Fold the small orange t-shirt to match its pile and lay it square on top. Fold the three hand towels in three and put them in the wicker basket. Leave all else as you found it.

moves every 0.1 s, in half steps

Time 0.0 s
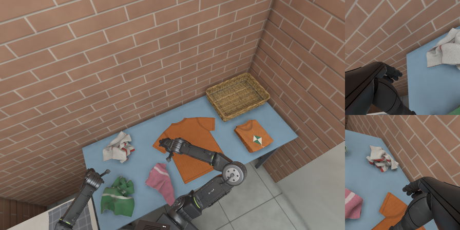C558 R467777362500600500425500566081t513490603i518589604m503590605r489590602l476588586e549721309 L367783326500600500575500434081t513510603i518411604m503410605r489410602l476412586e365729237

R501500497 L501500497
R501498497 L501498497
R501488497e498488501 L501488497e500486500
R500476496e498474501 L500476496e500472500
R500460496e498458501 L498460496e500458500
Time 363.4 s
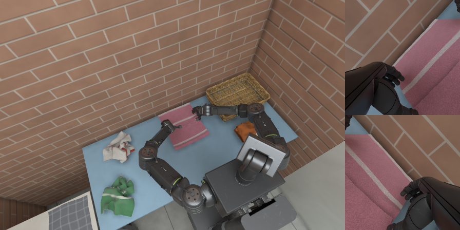C558 R519818442501600498446502584060t512503604i518575605m503576606r490575602l477577591e598747399 L468818419501600498529497404059t513497604i517425605m503425605r489424602l477423591e449739334

R500530476496500497500 L517530483497500499500
R501532479 L516532486497500499500
R501532484497500499500 L512532488
R500532487 L511532490497500499500
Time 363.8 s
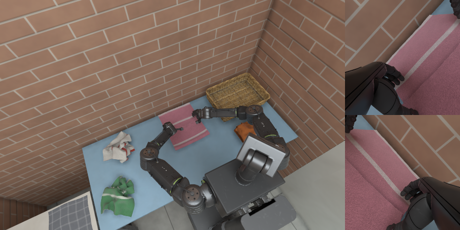C558 R519823439502600496446504584060t512503604i518576605m503576606r490576602l477577591e598750398 L470823417501600496529496404060t513497604i517424605m503425605r489424602l477423591e450742334

R500526491 L507528492
R500522491499500498500 L506520495
L503514496
hold
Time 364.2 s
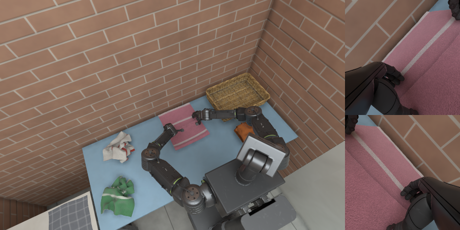C558 R519826438503600496446505584060t512503604i518576605m503576606r490576602l477577591e597752397 L471826416502600495529495404060t513497604i517424605m503425605r489424602l477423591e451745335

hold
L501500497
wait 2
R501502497
L501502497
R501504497 L501504497
R502504499 L501506497
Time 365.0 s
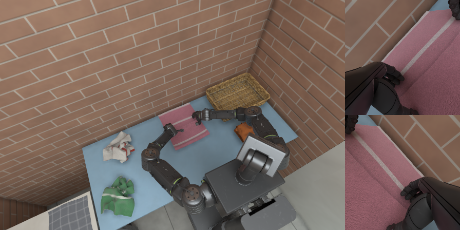C558 R519827438503600496446505584060t512503604i518576605m503576606r490576602l477577591e597752397 L471827416502600495529495404060t513497604i517424605m503425605r489424602l477423591e451745335

R502504499
R501504497 L501504497
R501504497 L501504497
hold
hold
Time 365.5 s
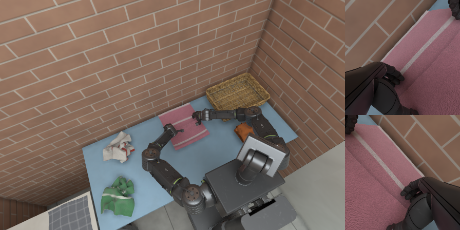C558 R519827438503600496446505584060t512503604i518576605m504575605r490576602l477577591e596753397 L471827416502600495529495404060t513497604i517424605m504425605r489424602l477423591e451745335

Lm501500500
Rm501499499
hold
R501502497 L501502497
R504502489t500500501 L504502489
R509502481 L509502481
R515502466m500500501 L515502466
R519502456 L522502457t500500501
